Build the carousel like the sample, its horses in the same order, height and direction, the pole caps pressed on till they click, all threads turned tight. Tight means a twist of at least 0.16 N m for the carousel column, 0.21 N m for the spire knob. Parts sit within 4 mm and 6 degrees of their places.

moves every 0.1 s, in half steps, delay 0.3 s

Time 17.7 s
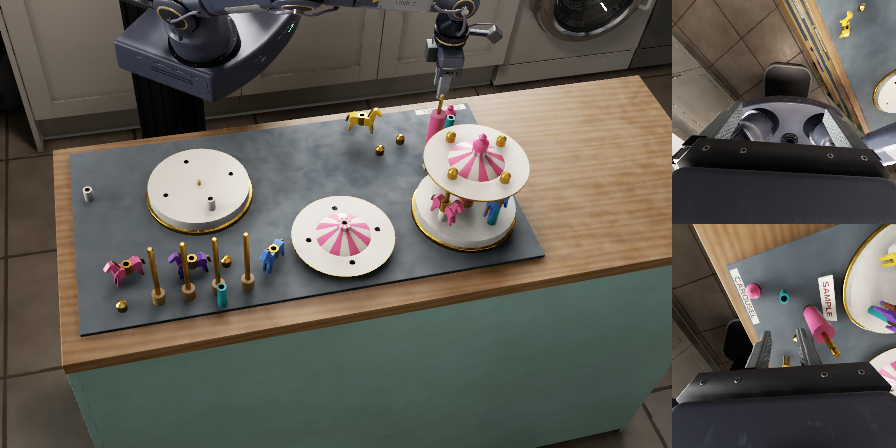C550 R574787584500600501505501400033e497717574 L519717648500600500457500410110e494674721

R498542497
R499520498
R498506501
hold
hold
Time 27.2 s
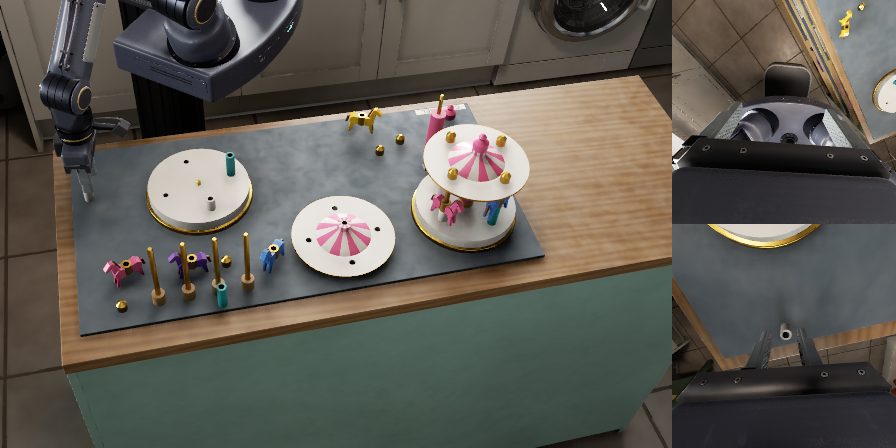C550 R395807528501600501507500400034e412687574 L518717648500600500457500410110e494674721

hold
hold
R503514501
R503530501
R503534501
R501526502
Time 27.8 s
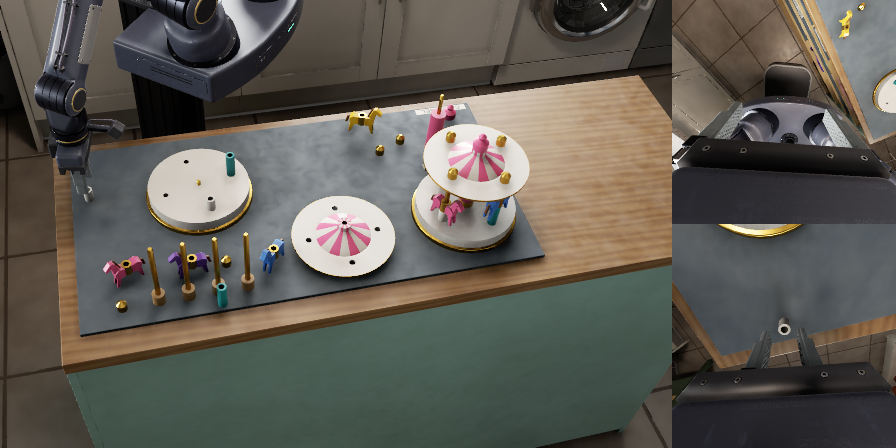C550 R393807527500600500506500400034e411688574 L518717648500600500457500410110e494674721

R499516503
hold
hold
R501498502501500502466
R501498502
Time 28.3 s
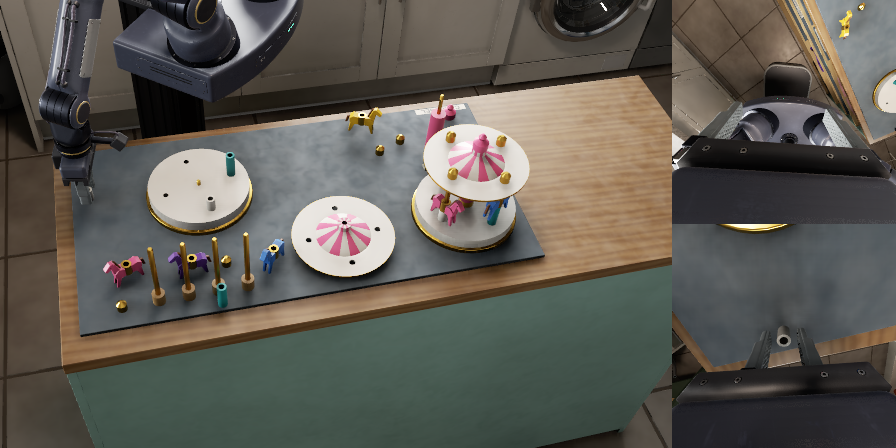C550 R393815527500600500506500400034e409692570 L518717648500600500457500410110e494674721

hold
hold
hold
hold
hold
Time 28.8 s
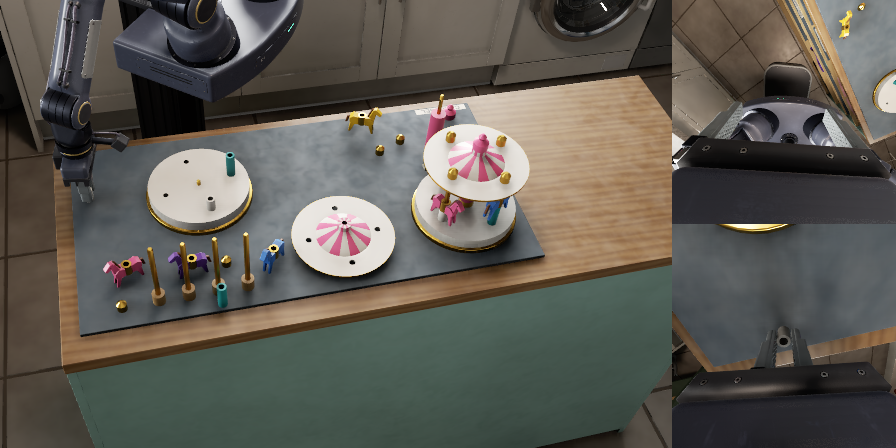C550 R393815527500600501506501400017e409692569 L518717648500600500457500410110e494674721

hold
R502484503
R509470506
R528466516500502500500
R553470526500504500500
R582472539500506500500
R605470548499510498500
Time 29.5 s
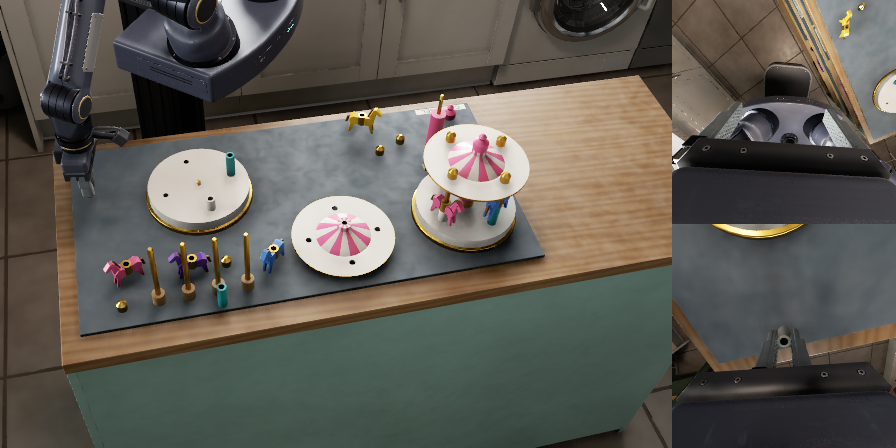C550 R395811528500600500505500400017e410690571 L518717648500600500457500410110e494674721

R615470554502510499500
R615474554502510499500
R608480551502510499500
R595484545501508497500
R572490533499506498500
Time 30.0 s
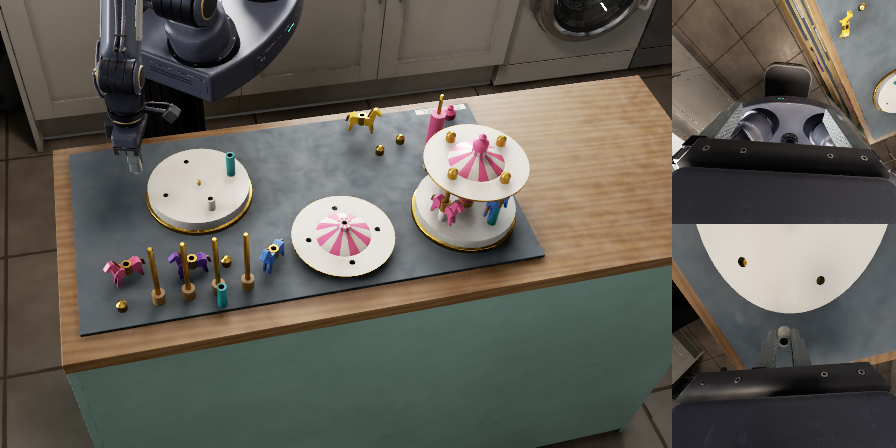C550 R421803539499600501498501400017e420681582 L518717648500600500457500410110e494674721

R541496522500504500500
R519500512
hold
hold
hold
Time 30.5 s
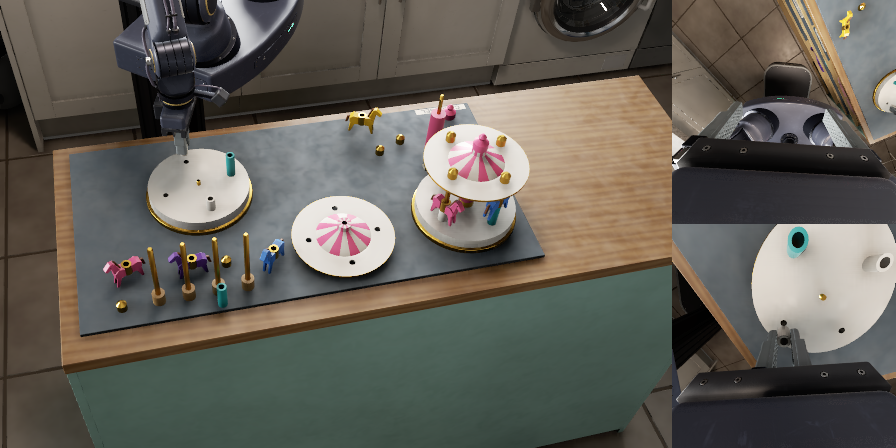C550 R440800548500600500492500400017e423677589 L518717648500600500457500410110e494674721

hold
R500506500
R500516500
R500520500499500498500
R499520503
R499518503
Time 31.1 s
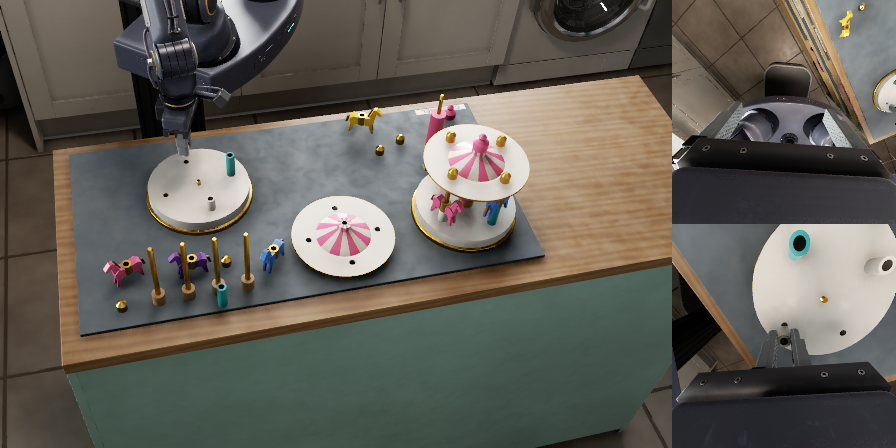C550 R440802548500600501492501400017e423678589 L518717648500600500457500410110e494674721

R499512503500500500512
R499506503
hold
hold
hold
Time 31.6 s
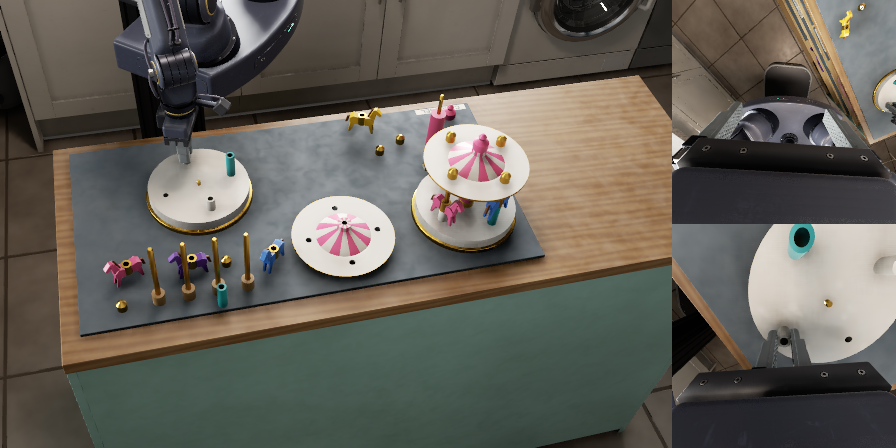C550 R440807548501600501492501400017e422680583 L518717648500600500457500410110e494674721

hold
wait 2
R498480501
R500460500
R504442491
R507434477
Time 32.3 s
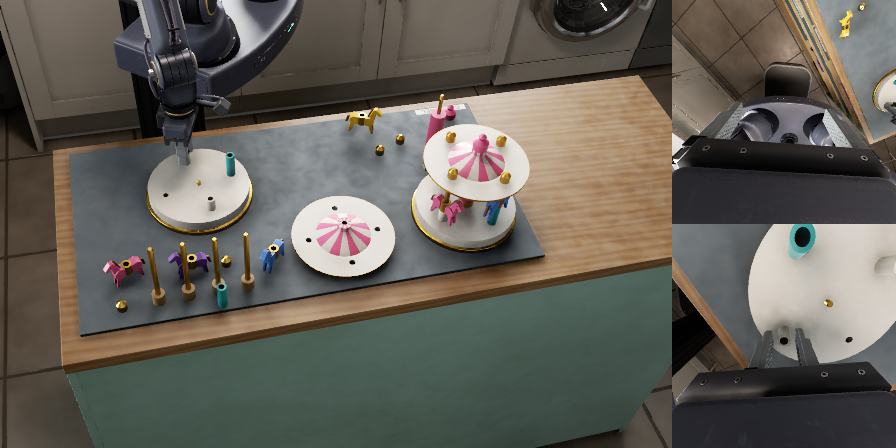C550 R440806548500600501492501400029e422680583 L518717648500600500457500410110e494674721

R515438451
R522446425
R528450403500502500500
R534450390
R534452388e491532428
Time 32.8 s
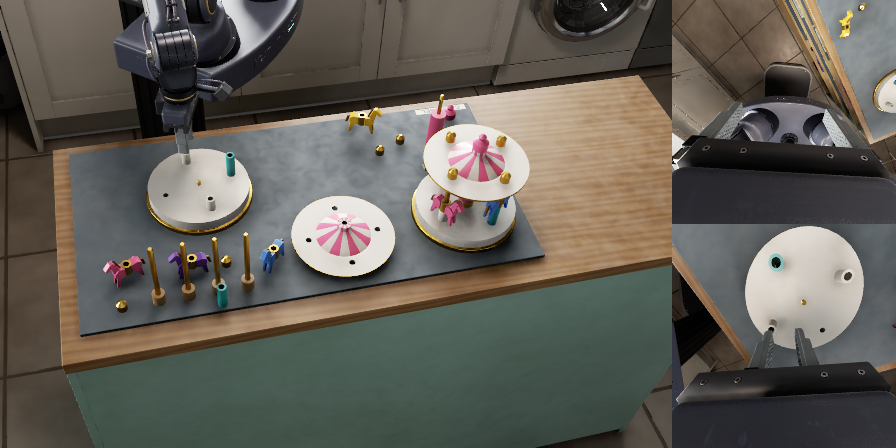C550 R443791540500600500492500400029e424676592 L518717648500600500457500410110e494674721

R534454388498502501500
R532464387
R536472386
R534484390499502498500
R534492388
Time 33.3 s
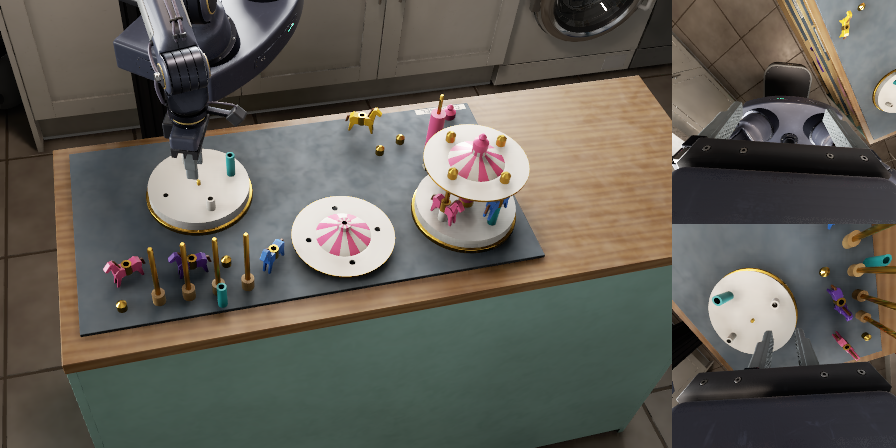C550 R452778510500600501490501400029e422684576 L518717648500600500457500410110e494674721

R530498395498502501500
R526498409
R519498439
R510496463
R502496485
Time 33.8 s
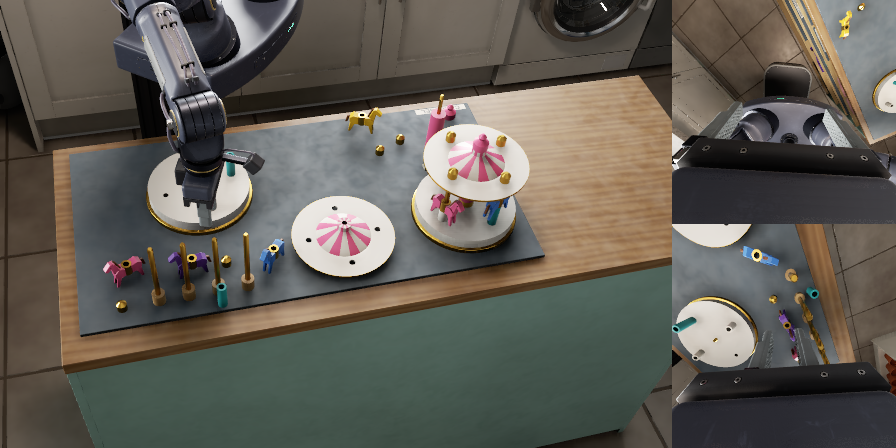C550 R461776480500600501489501401029e429702552 L518717648500600500457500410110e494674721

hold
hold
R499496503
hold
hold
R499496503
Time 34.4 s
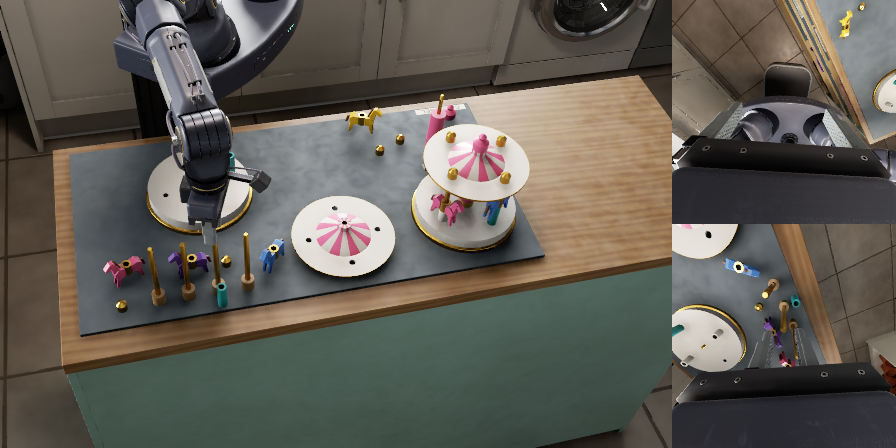C550 R463776473500600500489500401029e434711545 L518717648500600500457500410110e494674721

hold
R499496503
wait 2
R499512503
R499528503497502499500
R499540503
R499544503500500500500
R499540503
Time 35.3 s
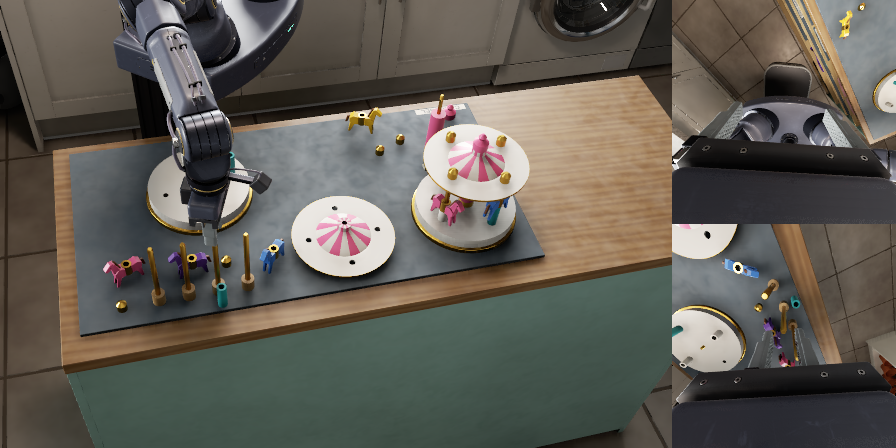C550 R463778473500600500489500401029e434711545 L518717648500600500457500410110e494674721

R498528504
R498512504
hold
hold
R499496503500500500471
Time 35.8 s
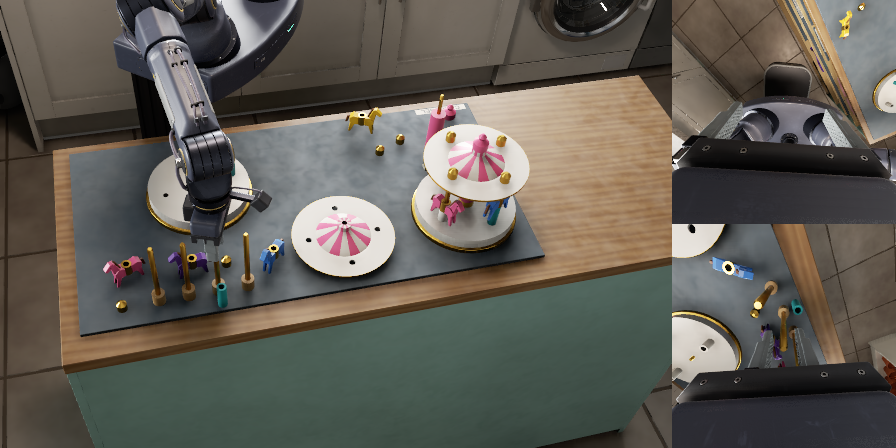C550 R463788473500600500488500401029e433713544 L518717648500600500457500410110e494674721

hold
hold
hold
hold
hold
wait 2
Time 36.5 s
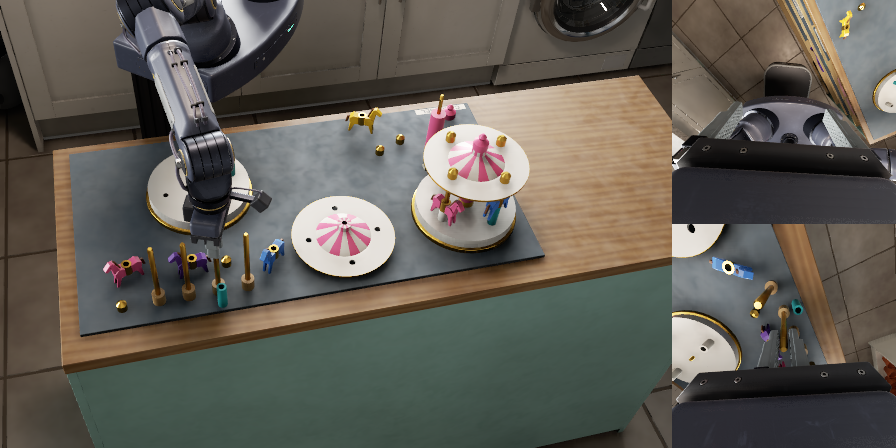C550 R463788473500600500488500401009e433713544 L518717648500600500457500410110e494674721

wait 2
R499478503
R499458503
R498438508
R496430516
R488438538
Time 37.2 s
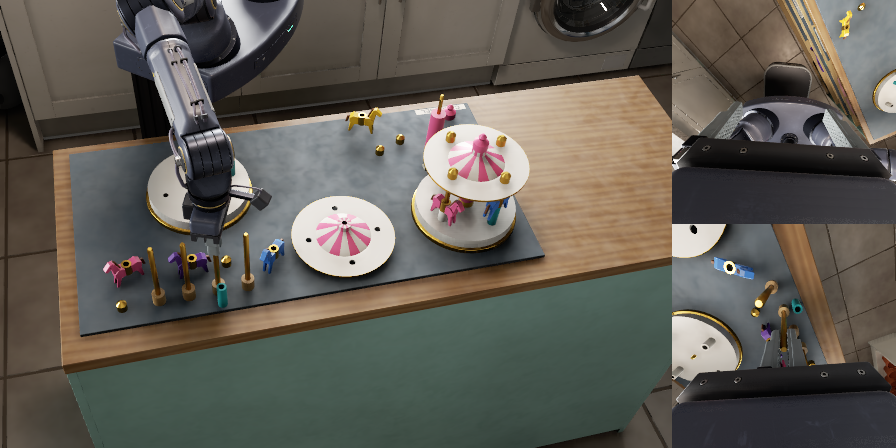C550 R463785473500600500488500401009e434713544 L518717648500600500457500410110e494674721

R479456565e463438551
R472468592500498500500e454424570
R466476612
R463484623
R462492622
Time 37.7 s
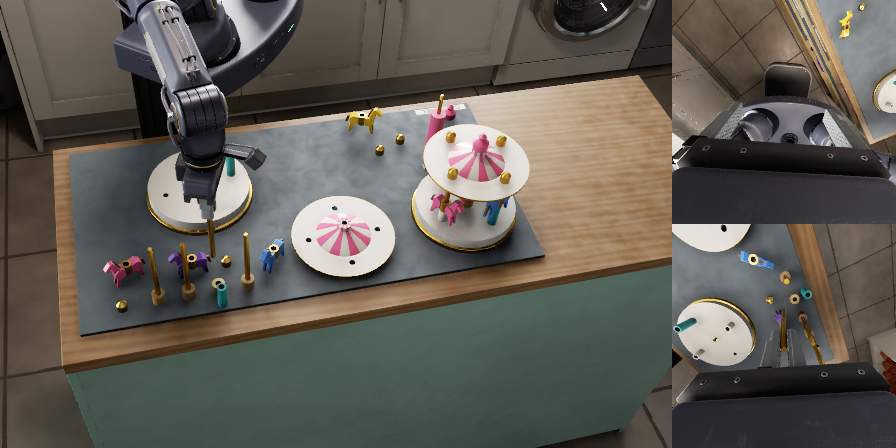C550 R460771483500600499488499401009e430702552 L518717648500600500457500410110e494674721

R464496621502498499500
R462498622
R462498622
R463498619
R466498612500498500500
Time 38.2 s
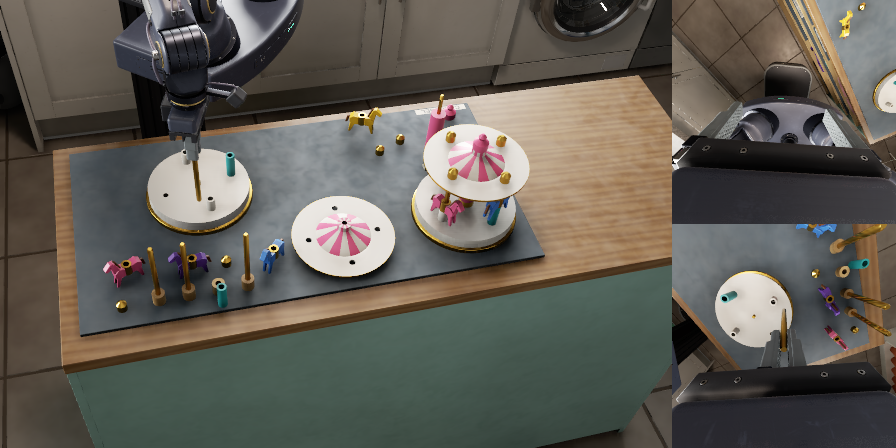C550 R450768515500600499490499400009e423681580 L518717648500600501457500410110e494674721

R469498599
R478498572503498501500
R486498546
R494498520
R496500505500500500500
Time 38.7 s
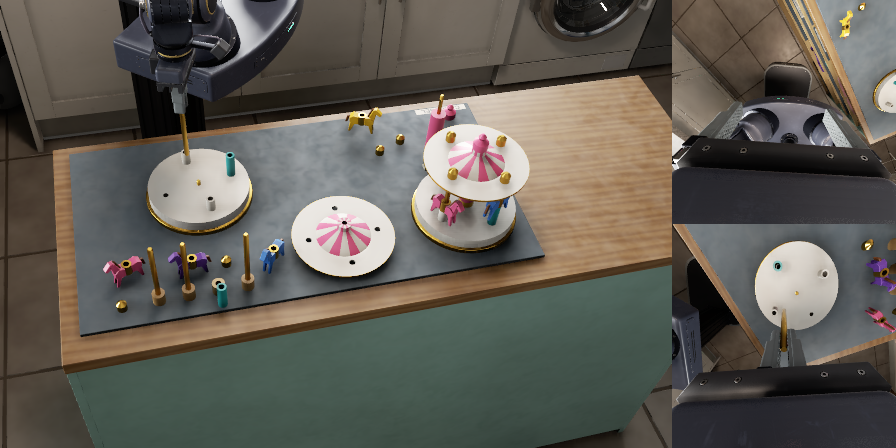C550 R441768544500600499491499400009e427673610 L518717648500600500457500410110e494674721

hold
hold
R500498500
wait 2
R500500500
hold
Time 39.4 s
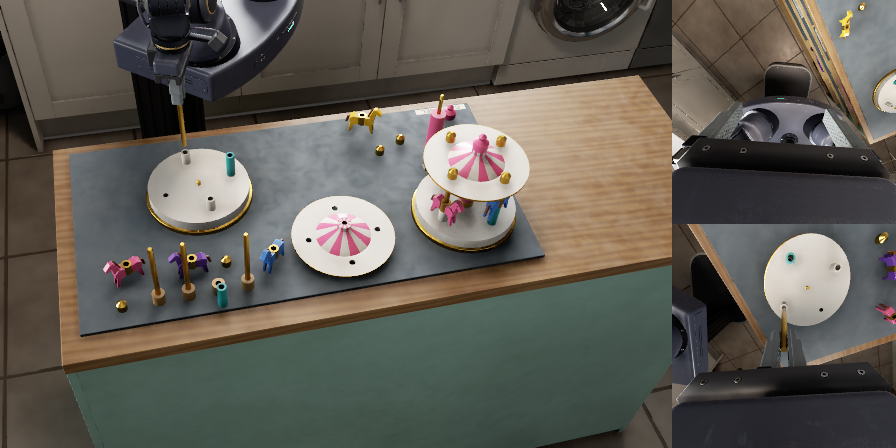C550 R440768548500600500491500400009e427672616 L518717648500600500457500410110e494674721

hold
R498498501
hold
R498500501
R499504503
R499506503
R499506503
R499508503
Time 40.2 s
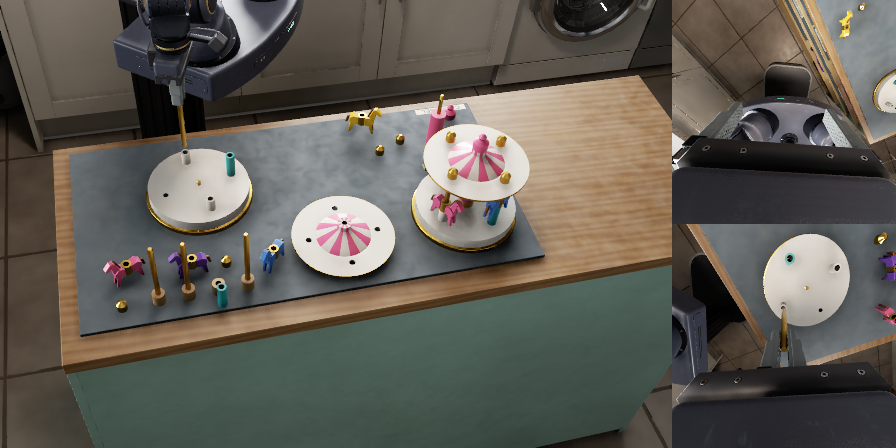C550 R440768548500600500491500400009e427672616 L518717648500600500457500410110e494674721

R498508501
R500508500
R500510500
R499510503
R499508503
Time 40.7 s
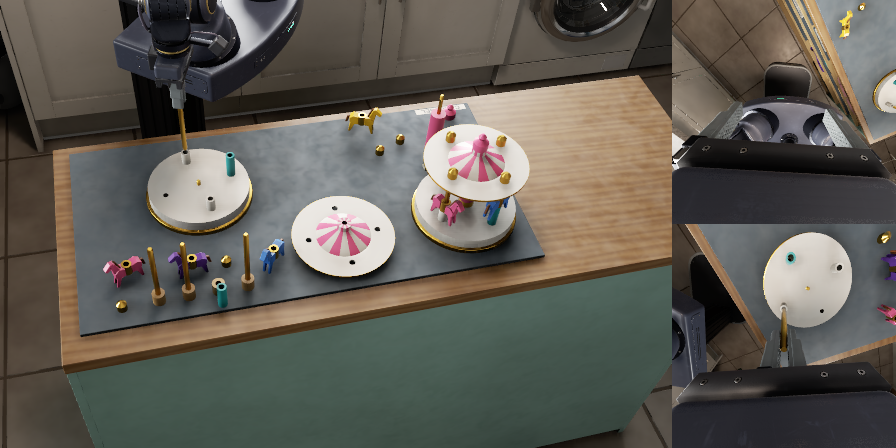C550 R440770548500600500491500400009e427672614 L518717648500600500457500410110e494674721

R498508501
R498508501
R499508503
R499510503
R498510501
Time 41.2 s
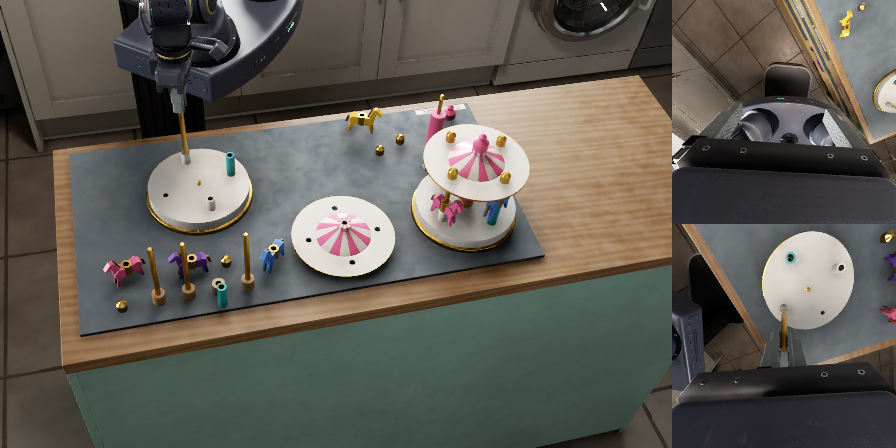C550 R440773548500600500491500400009e427672612 L518717648500600500457500410110e494674721

R498508501
R499508503
R499508503
R498508501
R498510501
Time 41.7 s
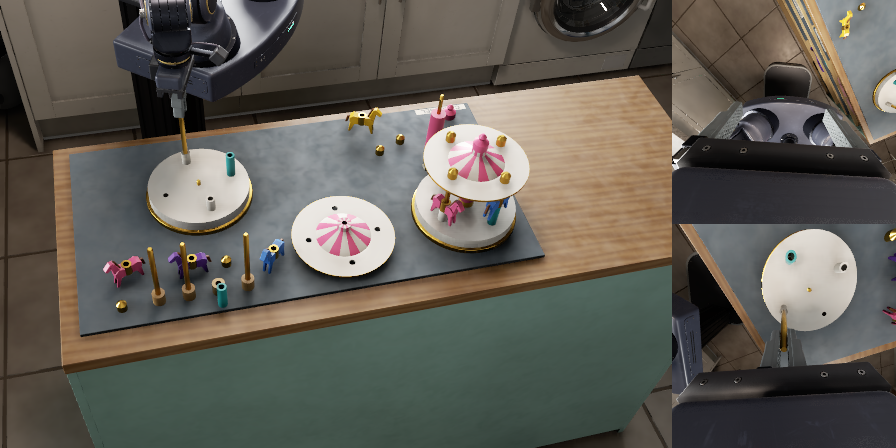C550 R440776548500600500491500400009e426673611 L518717648500600500457500410110e494674721

R499510503
R501508502
R500508500
R498508501
R498508501
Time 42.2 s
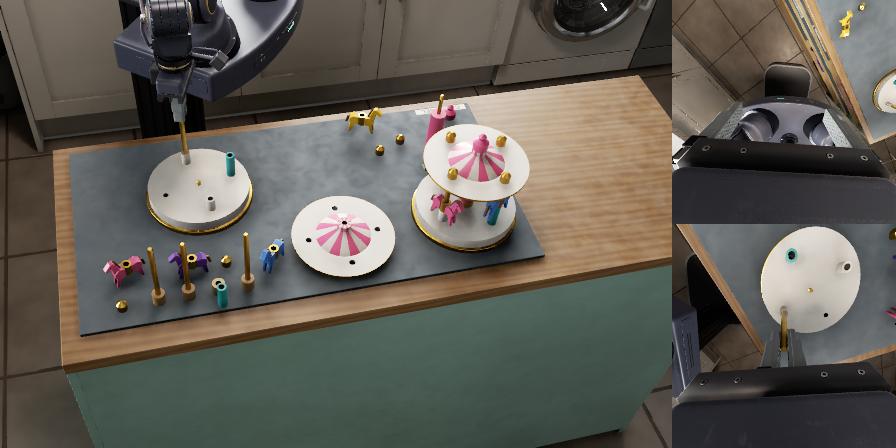C550 R440779548500600500491500400009e426673609 L518717648500600500457500410110e494674721

R498508501
R501508502
R501508502
R499508503
R498508501
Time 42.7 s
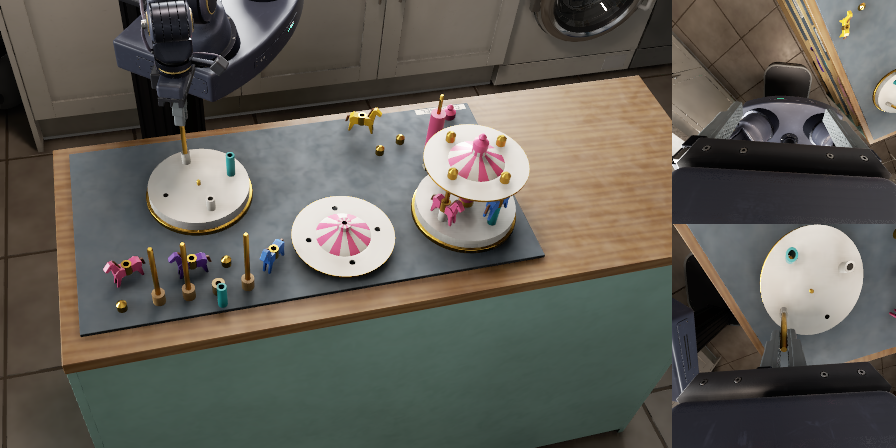C550 R440782548500600500491500400009e426673607 L518717648500600500457500410110e494674721

R498508501
R498508501
R499506503
hold
R501500502
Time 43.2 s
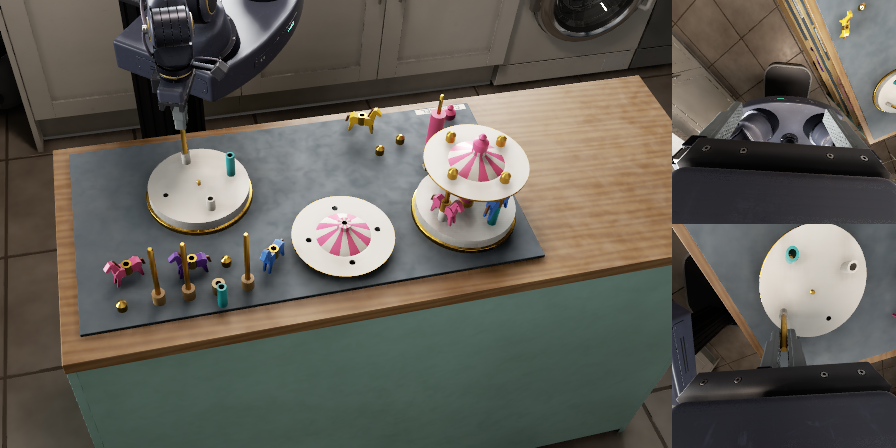C550 R440784548500600500491500400009e426673604 L518717648500600500457500410110e494674721

hold
hold
R498500501499500498513
hold
R500500500500500500500
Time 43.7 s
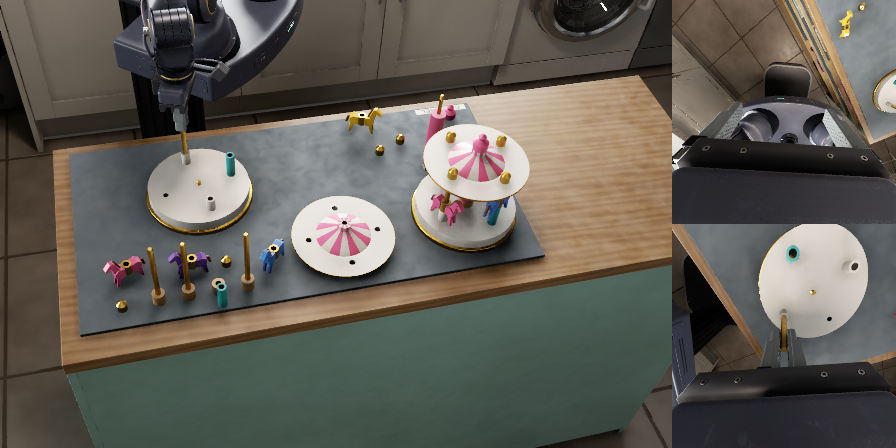C550 R440785548499600500491500400009e425673604 L518717648500600500457500410110e494674721

hold
hold
hold
hold
hold
